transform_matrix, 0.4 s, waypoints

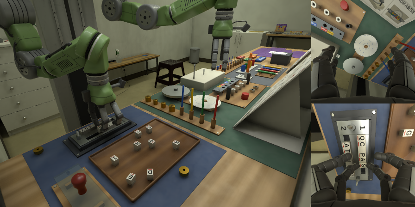R 349 -87 850, -6 -1 -100, 99 10 -6, 46, tips 18 -31 131, 18 31 130, -18 15 149, -18 -16 148. L 466 364 996, 0 0 -100, 57 -82 0, 126, tips 18 74 147, 18 -74 147, -18 -74 147, -18 74 147. Base. Camera 842 -270 1172, -69 57 -45, 65 76 -3
right matrix: -0.097 0.993 -0.063 0.349 0.995 0.096 -0.007 -0.087 -0.001 -0.064 -0.998 0.850; gripper: 0.046; thumb: 0.018 -0.031 0.131; index: 0.018 0.031 0.130; middle: -0.018 0.015 0.149; ring: -0.018 -0.016 0.148
left matrix: 0.819 0.574 -0.001 0.466 0.574 -0.819 0.001 0.364 0.000 -0.001 -1.000 0.996; gripper: 0.126; thumb: 0.018 0.074 0.147; index: 0.018 -0.074 0.147; middle: -0.018 -0.074 0.147; ring: -0.018 0.074 0.147
base: 0.000 0.000 0.000

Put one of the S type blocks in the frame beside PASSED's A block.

right matrix: -0.097 0.995 -0.001 0.346 0.995 0.097 0.005 -0.087 0.005 -0.001 -1.000 0.845; thumb: 0.018 -0.031 0.130; middle: -0.018 0.009 0.147; ring: -0.018 -0.010 0.147
left matrix: 0.819 0.574 0.000 0.466 0.574 -0.819 0.000 0.364 0.000 0.000 -1.000 0.996
